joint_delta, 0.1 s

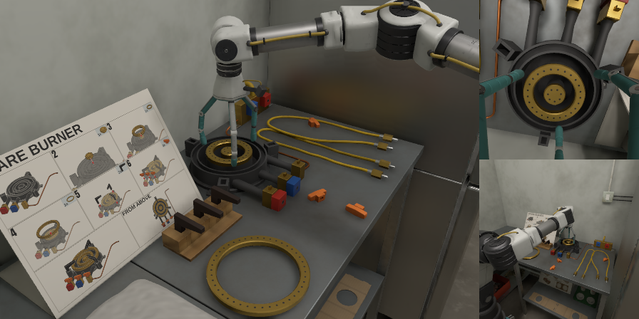R joints 106 19 -112 56 108 -81 -39, 767 -192 900, 0 0 -100, 30 95 0, 138, tips 0 -76 199, 65 38 199, -65 38 199. Torso joints 292. Base. Camera 175 614 1489, 48 -69 -53, -82 -57 0

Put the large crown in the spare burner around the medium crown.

R562550479690510523622501t500500500i501500500m500501500 B500500500
